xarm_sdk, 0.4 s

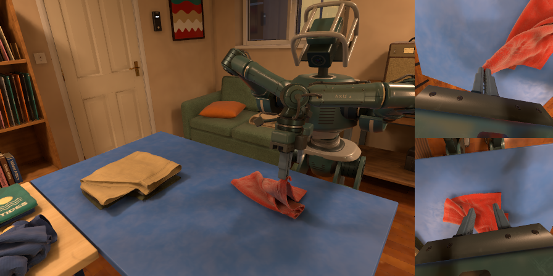R 374 40 903, 1 0 -100, -13 99 -1, 40. L 560 100 945, 22 2 -98, -98 1 -22, 4. Base. Camera 1146 369 1311, -68 -63 -37, -66 75 -6
right.set_servo_cartesian([374.3, 40.2, 902.8, -179.7, 0.5, -172.5])
right.set_gripper_position(309)
left.set_servo_cartesian([559.8, 100.2, 945.0, -167.5, 1.2, -90.1])
left.set_gripper_position(31)
base.move(0.0, 0.0, 0.0)

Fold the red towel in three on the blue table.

right.set_servo_cartesian([376.5, 55.7, 867.1, -179.6, 0.4, -179.4])
left.set_servo_cartesian([559.6, 100.0, 945.3, -167.6, 1.2, -90.1])
left.set_gripper_position(46)
